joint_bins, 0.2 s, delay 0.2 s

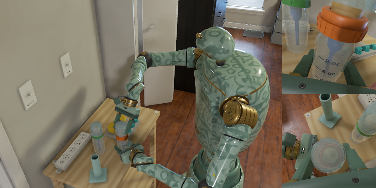R joints 94 19 -85 99 -136 77 13, 545 46 178, 39 41 -83, 74 -67 2, 58. L joints 38 33 -50 94 -92 28 -62, 548 37 56, 46 -85 -25, -88 -47 0, 56. Torso joints 285. Base. Camera 534 994 1066, -8 -80 -59, -99 11 -3

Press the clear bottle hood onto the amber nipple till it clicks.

126 128 127 127 127 127 128 127 128 128 128 128 128 128 128 122 128 128 128 128
